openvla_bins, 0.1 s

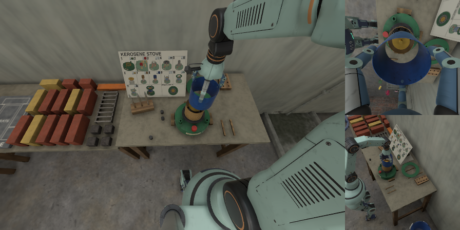R 144 -121 547, 0 46 89, 36 -83 43, 117, tips 0 -68 148, 57 32 147, -57 32 147. Base. Head 0 62. Camera 747, 0 -46 -89

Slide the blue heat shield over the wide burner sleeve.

125 131 132 128 128 128 183 128 128 128 128 128 128 128 128 128 128 128 128 128 128
